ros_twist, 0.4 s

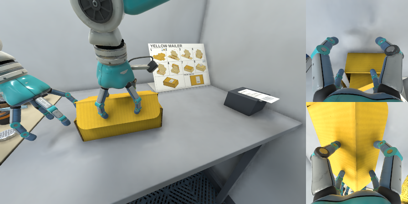R 440 95 936, 29 9 -95, -84 51 -21, 100, tips 0 -56 123, 57 0 123, 0 57 123, -57 0 123. L 414 279 893, 9 -30 -95, 49 84 -22, 110, tips 0 62 123, 62 0 123, 0 -61 123, -62 0 123. Base. Head 0 29. Camera 167 1 1084, 88 0 -48, 0 -100 0

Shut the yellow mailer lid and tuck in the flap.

right_twist: {linear: {x: 0.012, y: -0.001, z: 0.058}, angular: {x: -0.09, y: 0.32, z: 0.00}}
right_gripper: {position: 0.099}
right_thumb: {thumb_x: 0.000, thumb_y: 0.000, thumb_z: 0.000}
right_index: {index_x: 0.000, index_y: 0.000, index_z: 0.000}
right_middle: {middle_x: 0.000, middle_y: 0.000, middle_z: 0.000}
right_ring: {ring_x: 0.000, ring_y: 0.000, ring_z: 0.000}
left_twist: {linear: {x: 0.012, y: 0.006, z: 0.033}, angular: {x: 0.00, y: 0.00, z: -0.02}}
left_gripper: {position: 0.109}
left_thumb: {thumb_x: 0.000, thumb_y: 0.000, thumb_z: 0.000}
left_index: {index_x: 0.000, index_y: 0.000, index_z: 0.000}
left_middle: {middle_x: 0.000, middle_y: 0.000, middle_z: 0.000}
left_ring: {ring_x: 0.000, ring_y: 0.000, ring_z: 0.000}
cmd_vel: {linear: {x: 0.000, y: 0.000}, angular: {z: 0.000}}
head: {pan: 0.00, tilt: 0.00}
